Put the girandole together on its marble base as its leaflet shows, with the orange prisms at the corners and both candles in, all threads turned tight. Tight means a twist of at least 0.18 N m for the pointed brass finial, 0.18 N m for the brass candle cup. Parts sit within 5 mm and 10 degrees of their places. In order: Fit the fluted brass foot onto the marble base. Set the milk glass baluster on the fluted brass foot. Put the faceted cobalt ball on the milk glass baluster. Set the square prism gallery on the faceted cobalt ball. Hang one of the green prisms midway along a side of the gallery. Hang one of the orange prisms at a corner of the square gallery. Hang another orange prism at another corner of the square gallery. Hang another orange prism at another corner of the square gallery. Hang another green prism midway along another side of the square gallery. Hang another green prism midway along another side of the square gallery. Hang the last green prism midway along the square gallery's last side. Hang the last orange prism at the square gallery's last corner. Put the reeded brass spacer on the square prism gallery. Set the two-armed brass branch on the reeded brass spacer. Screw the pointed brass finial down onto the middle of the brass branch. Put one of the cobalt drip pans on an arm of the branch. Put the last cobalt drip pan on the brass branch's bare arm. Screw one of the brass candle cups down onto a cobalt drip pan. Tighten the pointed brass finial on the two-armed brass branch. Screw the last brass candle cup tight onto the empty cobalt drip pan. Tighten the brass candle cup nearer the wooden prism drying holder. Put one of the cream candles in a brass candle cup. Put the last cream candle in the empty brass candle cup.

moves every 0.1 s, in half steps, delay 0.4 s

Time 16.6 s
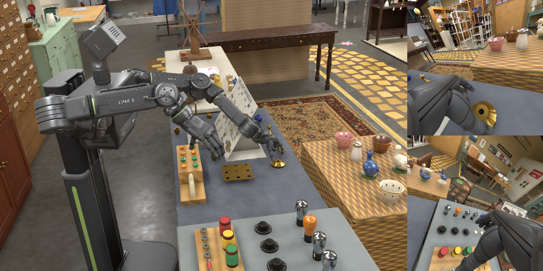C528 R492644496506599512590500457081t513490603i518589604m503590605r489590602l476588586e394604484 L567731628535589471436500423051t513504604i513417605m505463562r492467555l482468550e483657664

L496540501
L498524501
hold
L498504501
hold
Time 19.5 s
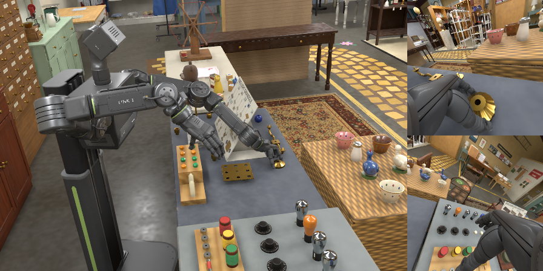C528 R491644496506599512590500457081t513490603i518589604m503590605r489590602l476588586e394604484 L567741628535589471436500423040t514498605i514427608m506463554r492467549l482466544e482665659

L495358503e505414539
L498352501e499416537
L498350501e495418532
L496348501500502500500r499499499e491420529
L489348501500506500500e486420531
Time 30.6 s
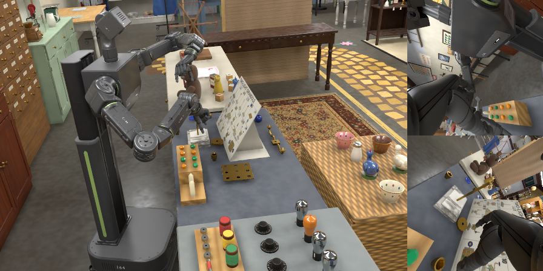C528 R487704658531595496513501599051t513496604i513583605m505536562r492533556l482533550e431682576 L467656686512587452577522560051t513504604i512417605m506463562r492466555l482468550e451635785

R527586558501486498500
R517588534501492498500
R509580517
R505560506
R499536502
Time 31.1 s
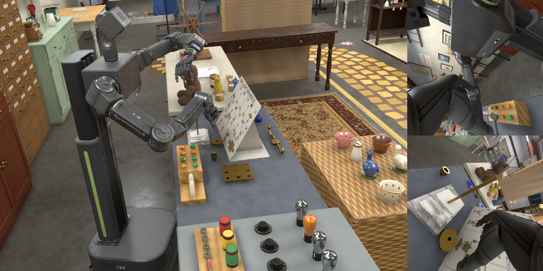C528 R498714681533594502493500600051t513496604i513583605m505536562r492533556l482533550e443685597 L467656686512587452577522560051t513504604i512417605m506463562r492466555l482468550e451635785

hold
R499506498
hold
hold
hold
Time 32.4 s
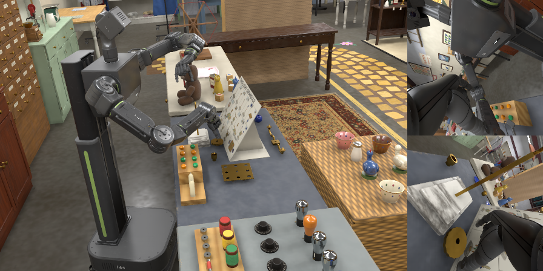C528 R500727684534594503491500600051t513496604i513583605m505536562r492533556l482533550e442690603 L467656686512587452577522560051t513504604i512417605m506463562r492466555l482468550e451635785

R499530502
R499544502
R499550502
R498546501
R498538501
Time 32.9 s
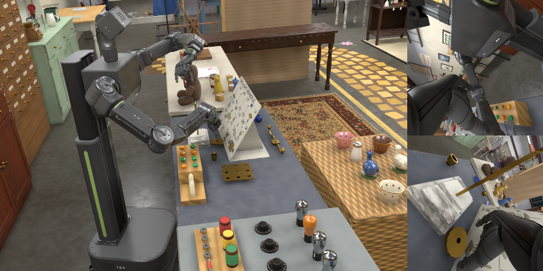C528 R500728684534594503491500600051t513496604i513583605m505536562r492533556l482533550e442690603 L466656686512587452577522560051t513504604i512417605m506463562r492466555l482468550e451635785

R496526499
hold
hold
hold
hold
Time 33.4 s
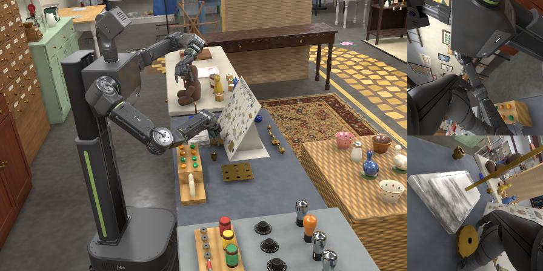C528 R500737684534594503491500600051t513496604i513583605m505536562r492533556l482533550e440693605 L466656686512587452577522560051t513504604i512417605m506463562r492466555l482468550e451635785

Rt500503500i500497500
Rt500505500i500495500
Rt500505500i500495500
Rt500505500i500495500
Rt500505500i500495500
Rt500505500i500495500
Rt500501500i500499500
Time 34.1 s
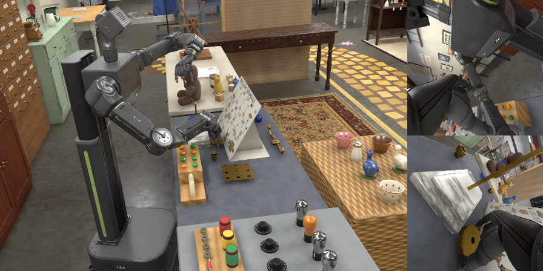C528 R500739684534594503491500600047t513499605i513580605m505536562r492533556l482533550e439693606 L466656686512587452577522560051t513504604i512417605m506463562r492466555l482468550e451635785

Rt500513500i500487500m500500499r500500499l500500499
Rt501525498i502475498m500500497r500500497l500500498
Rt502534495i503467494l501500498
Rm500500497l501501498
Rt502534494i502467493m500500497r500500498l501501498
Rr500500498
Rm500500497r500500498l500500498
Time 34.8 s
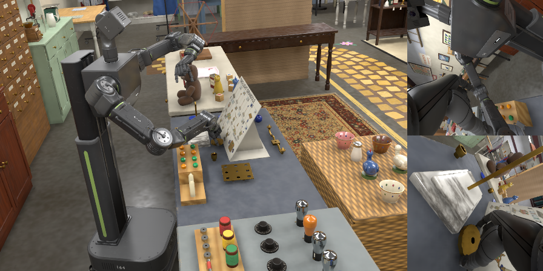C528 R500739684534594503491500600039t513504604i513574605m505537560r492533554l482533548e439693606 L466656686512587452577522560051t513504604i512417605m506463562r492466555l482468550e451635785

hold
Rm500500498r500500498l500500498
Rm500500498r500500498
R498494499
R496478499
R496458499t500533494m500501499r499501499l500501499
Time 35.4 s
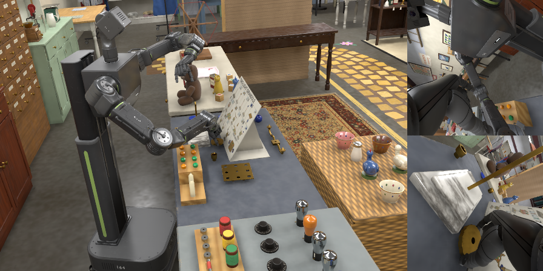C528 R500739684534594503491500600038t513504605i511573605m505537555r492533550l482534545e439693606 L466656686512587452577522560051t513504604i512417605m506463562r492466555l482468550e451635785

R492436493
R487418488
R479404473
R474392461t500533494m500500499r500501499
R468384453502504509500
R464382452503508520500e512452452
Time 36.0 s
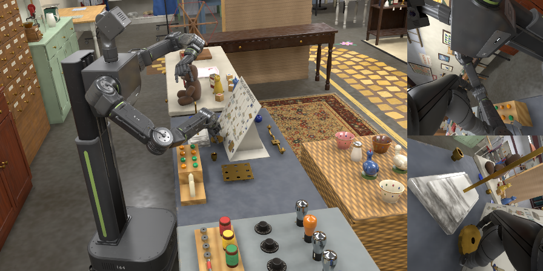C528 R500734684534594503491500600038t513504605i511573605m505537553r492534548l482534543e440692604 L467656686512587452577522560051t513504604i512417605m506463562r492466555l482468550e451635785

R466392459504514535500e522438461
R472406469507520548500e531426467 L498498499
R479426479510526557500e530424476
R483442487515528563500e527432481
R486452490519528564500e516456488
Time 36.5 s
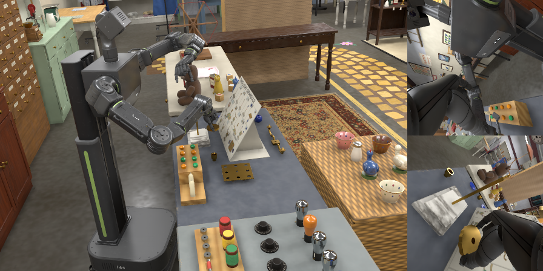C528 R495713677531595503493499600039t512504605i511573605m505538552r491535547l482535543e442686595 L466656686512587452577522560051t513504604i512417605m506463562r492466555l482468550e451635785

R486456492523528563500e503490497
R486458492526528560500
R486460492530528559500
R486462492533528556500
R484464491537528553500
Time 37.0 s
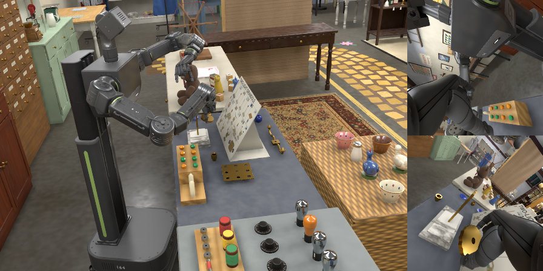C528 R489699673496600508510493599039t512504605i511573605m505538552r491535547l482535543e446673590 L467656686512587452577522560051t513504604i512417605m506463562r492466555l482468550e451635785

R484464491542528550500
R482466490544528549500
R482466490547528545500
R480466490550528542500
R480466490551528538500
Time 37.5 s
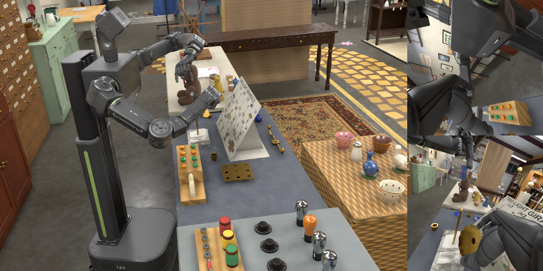C528 R486691673461587531534482592039t511504605i511573605m505538552r491535547l482535543e444676588 L467656686512587452577522560051t513504604i512417605m506463562r492466555l482468550e451635785

R478468489554528535500
R478468491557526532500
R477470493560526528500
R477470493562526525500
R476470495563528521500
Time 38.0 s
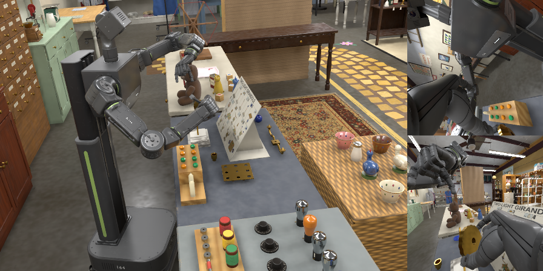C528 R482683672448557564558469575039t511504604i511573605m505538552r491535547l482535543e434686584 L467656686512587452577522560051t513504604i512417605m506463562r492466555l482468550e451635785

R475470495562528516500e417574540
R474468496563528512500e416574557
R476470497562526508500e418572572
R478472498557524504500e424566586
R482478499548520502500e438552582
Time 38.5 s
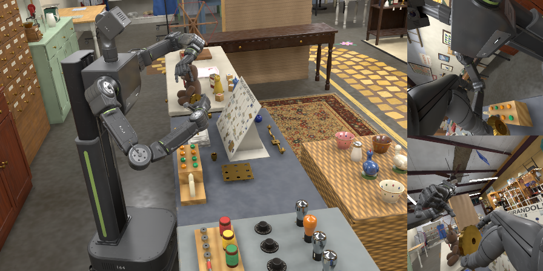C528 R478676672455516588577457547039t510504604i511573605m505538552r491535547l482535543e420700586 L467656686512587452577522560051t513504604i512417605m506463562r492466555l482468550e451635785

R486484498535514500500
R492490500523510501500
R494494498
hold
hold
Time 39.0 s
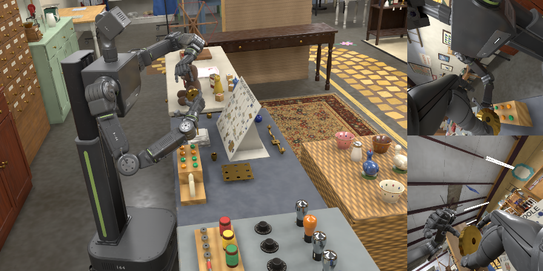C528 R475669672471477593585449514039t510504604i511573605m505538552r491535547l482535543e404714598 L466656686512587452577522560051t513504604i512417605m506463562r492466555l482468550e451635785

hold
hold
hold
hold
R496498501
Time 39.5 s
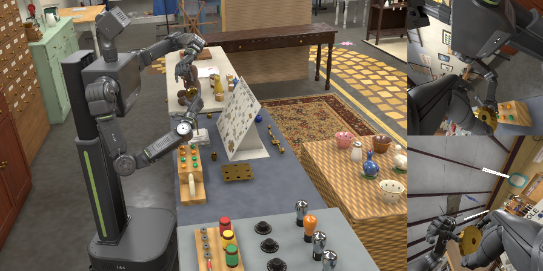C528 R474668671475468591586449505039t510504604i511573605m505538552r491535547l482535543e400716604 L467656686512587452577522560051t513504604i512417605m506463562r492466555l482468550e451635785

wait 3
L504510487498502499500
L512522474494502500500
L522534463492504500500
L525540457492504500500
L523538457494504498500
L519534458494504498500
L515528463e528508469
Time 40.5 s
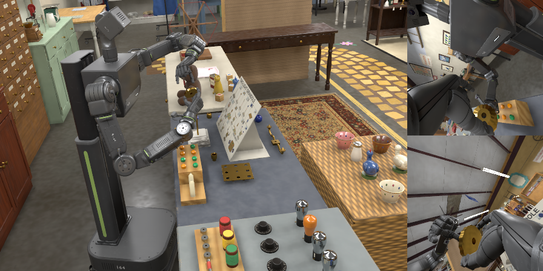C528 R474668672475468591586449505039t510504604i511573605m505538552r491535547l482535543e400716604 L468658684512586450578523559051t513504604i512417605m506463562r492466555l482468550e452635784

L512522468e522502475
L508514479
hold
L499502496
hold
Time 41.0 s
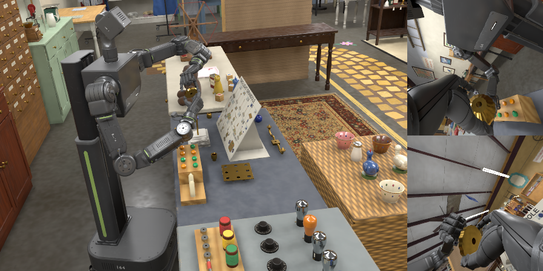C528 R474668672475468591586449505039t510504604i511573605m505538552r491535547l482535543e400716604 L473665675511584447579525555051t513504604i512417605m506463562r492466555l482468550e459639778

hold
Lt500494500i500505500
hold
Lt500495500
Lt500495500i500504500
Lt500495500i500504500
Rt504533494r500501499 Lt500499500i500504500
Lt500493500i501505500
Lt500481500i501518500m500500498r500500498l500499498
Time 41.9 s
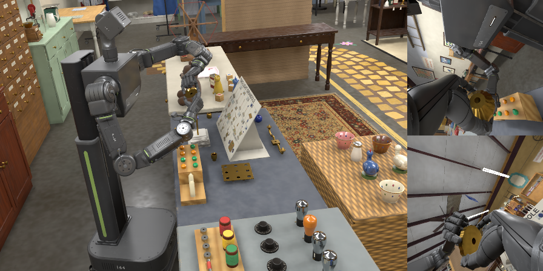C528 R474668672475468591586449505039t510504604i511573605m505538552r491535547l482535543e400716604 L474667674511584446579525555042t513498604i512423605m506463562r492466555l482468550e460639776

Lt501469496i502529497m500500497l501500498
Lt502467495i503532495r500500497l501500498
Lt502467494m500500497l501500498
Li503532494m500500497r500500498
Lr500500498l500500498
Lm500500497r500500498l500500498
hold
Lt501467494m500500498r500500498l500500498
Lm500500498r500500498
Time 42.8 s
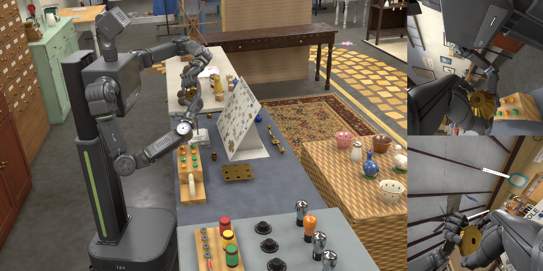C528 R474668672475468591586449505039t511504604i511573605m505538552r492536547l482535543e400716604 L474667674511584446579525556038t513495605i512425606m506463558r492466552l483467547e460639776

Rt501518499i502483499
Rt500499500i500499500
Ri500501500 Lm500499499r500499499l500499499
Rt500499500i500502500
Rt500499500i500502500
Rt500498500i500502500
Rt501493500i501507500m500499504r500500502l500500501 Lt500467494r499499499l500499500
Ri501507500m500500505r500499503l500499504
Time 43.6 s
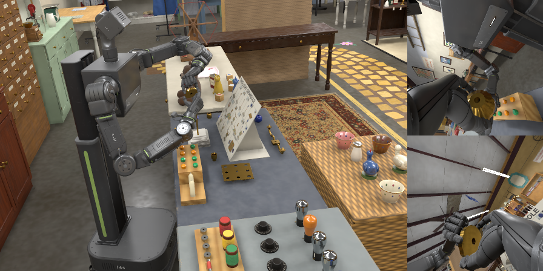C528 R474668672475468591586449505041t511502604i511574605m505538552r492536547l482535543e400716604 L474667674511584446579525555038t513495605i511426605m506463554r492467549l482467544e460639776

Rt501496500m500500505r500498506
Rt501500500i501502500m500500505l500499502
Rm500500505r500500503l500500501
Rr500500503l500500501
Rm500500502r500500502
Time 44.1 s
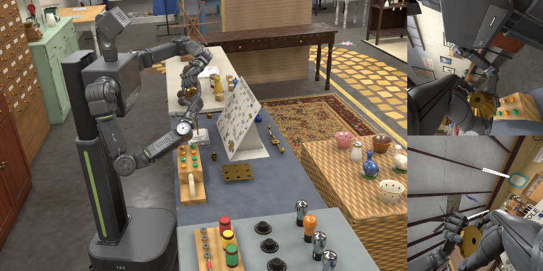C528 R474668672475468591586449505050t511496604i511580605m505537554r492536548l482535544e400716604 L474667674511584446579525555039t513495605i511426605m506462553r492465547l482466543e460639776

Rr500500502l500500501
Rl500500501
Rl500500501
Rl501499502
R503504490
R510514474
R522518448
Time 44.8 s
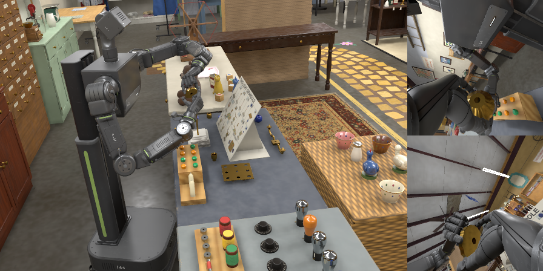C528 R474668672475468591586449505053t512495604i512584605m505537562r492534555l481534548e400716604 L474667674511584446579525555039t512495605i511426605m506462553r491465547l482465543e460639776

R534514422
R536502400494504500500
R531488382482514503500
R522474371468524509500e485448375 L498500501504496501500
R507462362454536514500 L498502508511486505500
R498454360444544519500 L497506516520474510500
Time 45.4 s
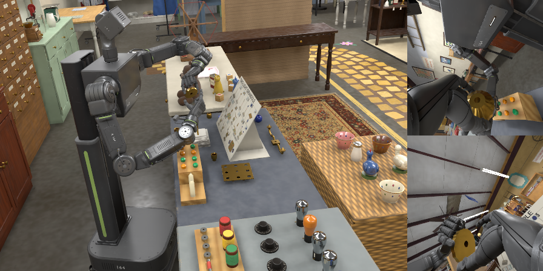C528 R477670665475468591586449506053t512495604i512584605m505537562r492534555l482533550e401716602 L474667674511584446579525555039t512495605i511426605m506462553r491465547l482465543e460639776

R493450360439548522500 L499508525529462515500
R490448364438548525500 L501512532535454521500
R492446366440550528500e424260342 L504514537538448526500
R493446369440550532500 L507516540536444532500
R493446369440550534500 L506516542535442536500e481470513
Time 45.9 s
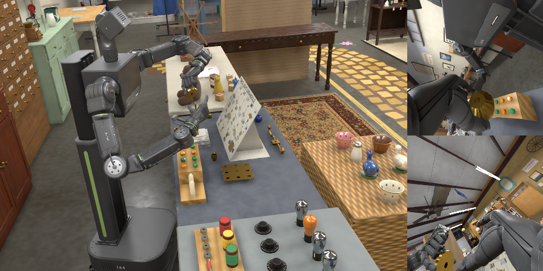C528 R482667640493489599590456502053t512495604i512584605m505537562r492534555l482533550e397704578 L474668675512586451575524561039t512495605i511426605m506462553r491465547l482465543e459637776

R494446367441550537500 L506518543532442539500e481474513
R492446364444550540500 L508518544530442540500e481478515
R495448363446552542500 L508518544525442543500
R498450360449554545500e479420508 L510520545520442544500
R499452364451554546500e499420512 L510520545517442547500
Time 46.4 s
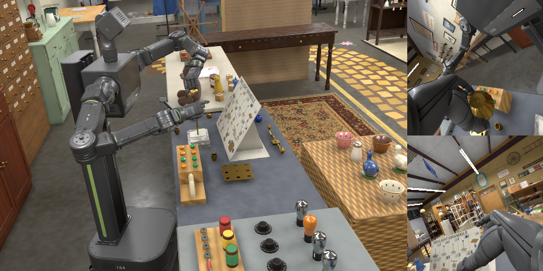C528 R483659616521528594595471488053t512495604i512584605m505537562r492534555l482533550e382659547 L475671681509596475549518585038t511495605i511426605m506462553r491465547l482465543e456632780

R498454372455552547500 L510520545513442548500
R500460396463544541500 L510522545509444548500
R500466423471534533500 L507524546503446545500
R500478450481522523500 L505530539501456538500
R498488470 L503540526501472525500
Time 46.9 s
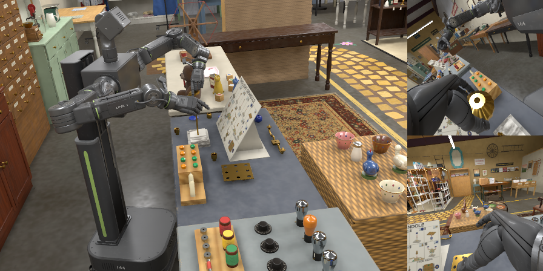C528 R483650585534570562591490461053t512495604i512584605m505537562r492534555l482533550e374632547 L476675691483598492503508600038t511495605i511426605m506462553r491465547l482465543e452630783

L500538513500486513500
R498498493
Lt504468494r500499500
hold
L498500501
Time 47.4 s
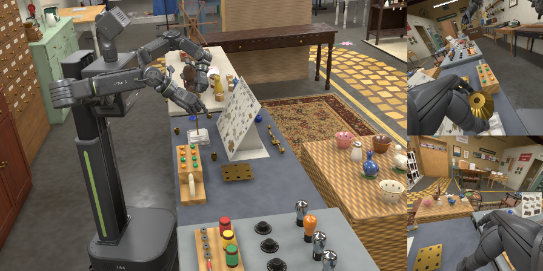C528 R483644569529587540582499442053t512495604i512584605m505537562r492534555l482533550e376614552 L477681699459590485468501595038t511495605i511426605m506462553r491465547l482465543e447634788

hold
hold
hold
hold
L499498502
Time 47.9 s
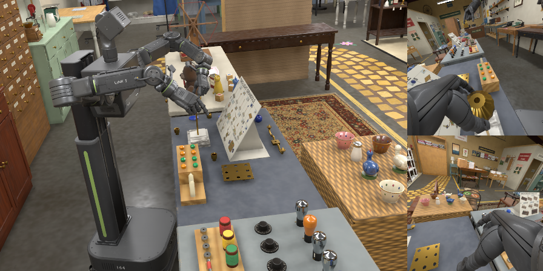C528 R483644568528587539581500442053t512495604i512584605m505537562r492534555l482533550e377613552 L477684699457589485466500594039t512495605i511426605m506462553r491464547l482465543e446635788

hold
hold
L499498502
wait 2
L497508503501500502500
L497520503503500505500
L497530503
L499532502e508500494
L499528502499500502500e508504494
L498524501e505504497
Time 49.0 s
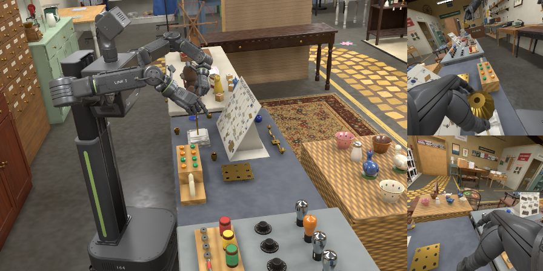C528 R483644568528587539581500442053t512495604i512584605m505537562r492534555l482533550e377613552 L477685700457589485466499594039t512495605i511426605m506462553r491464547l482465543e446635788

L498520501
L498518501
hold
hold
hold
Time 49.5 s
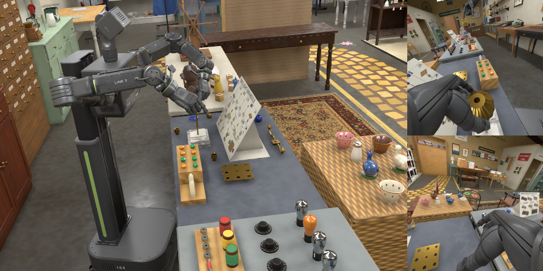C528 R483644568528587539581500442053t512495604i512584605m505537562r492534555l482533550e377613552 L477691700455588485466498594039t512495605i511426605m506462553r491464547l482465543e448636787

hold
L498516501
L498536501
L498554501
L498562499
L499566502
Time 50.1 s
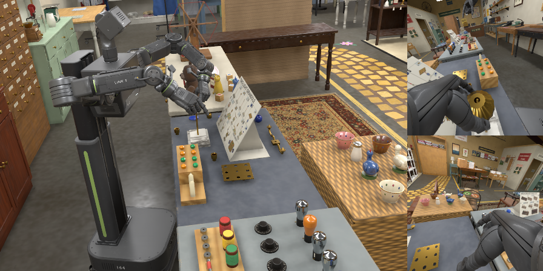C528 R483644568528587539581500442053t512495604i512584605m505537562r492534555l482533550e377613552 L477693700455588485466498594039t512495605i511426605m506462553r491464547l482465543e448637787

L498570501e514520489
L498570501e517520486
L498570501
L498570501
L498570501
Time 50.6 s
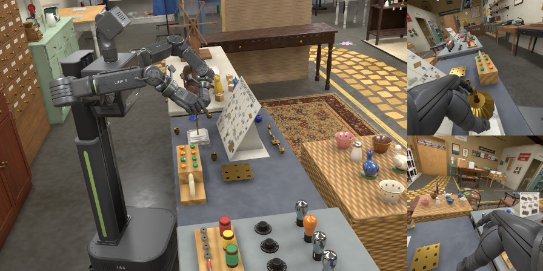C528 R483644568528587539581500442053t512495604i512584605m505537562r492534555l482533550e377613552 L477703700454588485466498594039t512495605i511426605m506462553r491464547l482465543e450641786

L498570501
L499568502
L498566499
L498562501
L498552501e510522486
